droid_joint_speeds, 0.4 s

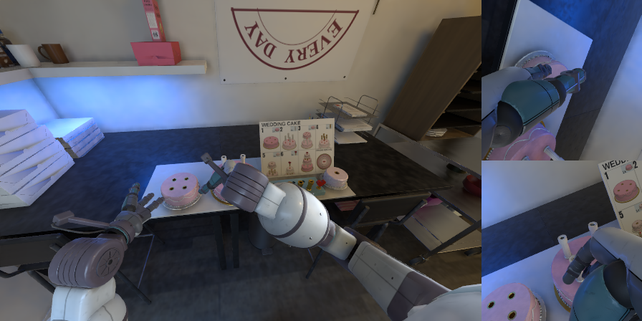R joints 51 31 -38 140 9 -101 111, 610 -56 1068, 45 56 -70, 72 -68 -8, 49, tips 21 11 153, 21 105 155, 9 55 93. L joints 21 12 -6 139 24 -65 145, 632 106 1092, 71 -66 24, -49 -21 84, 56, tips 89 -108 107, 47 -179 117, 8 -190 126. Torso joints 493. Base. Head -18 37. Camera 190 -26 1473, 75 -25 -61, -32 -95 0

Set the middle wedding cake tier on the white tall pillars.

[0.00, -0.01, -0.01, 0.00, -0.01, -0.01, 0.00, 0.59, 0.000, 0.000, 0.000, 0.000, 0.000, 0.000, 0.000, 0.000, 0.000, -0.01, -0.35, 0.06, 0.05, -0.23, -0.34, 0.44, 0.53, 0.000, 0.000, 0.000, 0.000, 0.000, 0.000, 0.000, 0.000, 0.000, 0.000, 0.000, 0.000, 0.000, 0.00, 0.00]
